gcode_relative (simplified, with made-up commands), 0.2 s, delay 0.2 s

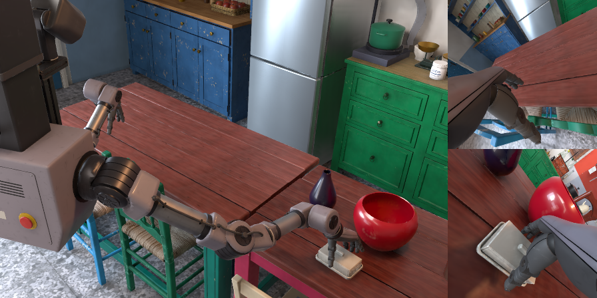R 438 -778 819, -14 -18 -97, 88 -47 -4, 96, tips 15 -10 124, 26 105 124, 5 103 126, -16 103 122, -39 97 106. L 691 174 1022, -3 2 -100, -99 -11 3, 96, tips 15 12 123, 26 -105 124, 5 -106 125, -16 -106 122, -40 -102 103. Base. Camera -720 -714 1898, 82 24 -52, 29 -96 1

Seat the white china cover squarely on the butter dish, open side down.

T1 G91 G1 X-8.0 Y3.6 Z29.8
